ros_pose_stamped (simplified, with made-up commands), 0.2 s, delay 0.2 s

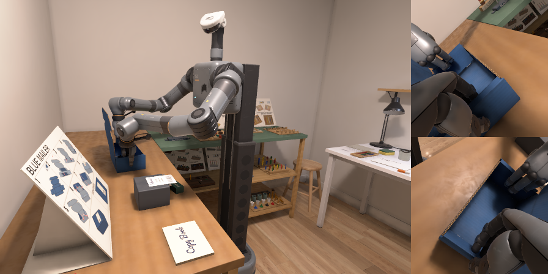R 506 -189 78, 5 -46 -89, -9 88 -46, 7, tips 16 31 123, 24 54 122, 6 56 122, -14 43 56. L 483 25 43, 3 0 -100, 3 100 0, 7, tips 19 -37 123, 25 -61 124, 6 -59 122, -14 -43 55. Base. Camera 551 1112 452, -37 -89 -25, -93 37 4
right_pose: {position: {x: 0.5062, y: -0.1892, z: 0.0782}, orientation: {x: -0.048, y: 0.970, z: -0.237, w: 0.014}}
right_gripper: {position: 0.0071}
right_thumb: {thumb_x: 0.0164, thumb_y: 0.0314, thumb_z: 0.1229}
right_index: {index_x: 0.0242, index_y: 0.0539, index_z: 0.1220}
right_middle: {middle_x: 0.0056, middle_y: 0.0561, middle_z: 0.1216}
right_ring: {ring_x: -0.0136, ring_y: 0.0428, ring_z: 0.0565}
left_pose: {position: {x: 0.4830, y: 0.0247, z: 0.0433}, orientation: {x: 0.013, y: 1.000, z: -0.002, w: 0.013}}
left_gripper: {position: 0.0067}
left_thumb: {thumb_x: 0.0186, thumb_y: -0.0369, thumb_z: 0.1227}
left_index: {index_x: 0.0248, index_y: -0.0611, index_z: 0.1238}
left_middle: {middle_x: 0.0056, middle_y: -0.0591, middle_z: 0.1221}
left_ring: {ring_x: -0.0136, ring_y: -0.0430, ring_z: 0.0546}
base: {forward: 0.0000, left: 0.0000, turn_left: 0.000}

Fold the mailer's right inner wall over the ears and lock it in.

right_pose: {position: {x: 0.5077, y: -0.1825, z: 0.0680}, orientation: {x: -0.050, y: 0.971, z: -0.235, w: 0.012}}
right_gripper: {position: 0.0000}
right_thumb: {thumb_x: 0.0185, thumb_y: 0.0470, thumb_z: 0.1174}
right_index: {index_x: 0.0242, index_y: 0.0560, index_z: 0.1227}
right_middle: {middle_x: 0.0056, middle_y: 0.0560, middle_z: 0.1215}
right_ring: {ring_x: -0.0135, ring_y: 0.0428, ring_z: 0.0564}
left_pose: {position: {x: 0.4808, y: 0.0284, z: 0.0243}, orientation: {x: 0.011, y: 1.000, z: 0.000, w: -0.005}}
left_gripper: {position: 0.0000}
left_thumb: {thumb_x: 0.0198, thumb_y: -0.0604, thumb_z: 0.1125}
left_index: {index_x: 0.0235, index_y: -0.0499, index_z: 0.1199}
left_middle: {middle_x: 0.0056, middle_y: -0.0535, middle_z: 0.1195}
left_ring: {ring_x: -0.0136, ring_y: -0.0430, ring_z: 0.0561}
base: {forward: 0.0000, left: 0.0000, turn_left: 0.001}
